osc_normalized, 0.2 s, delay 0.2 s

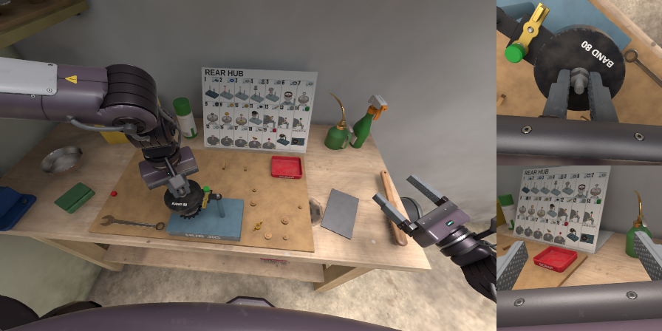R 414 -334 214, 86 51 0, 51 -86 0, 110. L 391 199 184, 0 0 -100, -53 85 0, 19. Base. Camera 129 4 623, 63 5 -78, 8 -100 0

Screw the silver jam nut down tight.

[0.000, 0.000, 0.000, 0.000, 0.000, 0.000, -1.00, 0.000, 0.000, 0.000, 0.000, 0.000, 0.000, 0.51, 0.000, 0.000, 0.000]
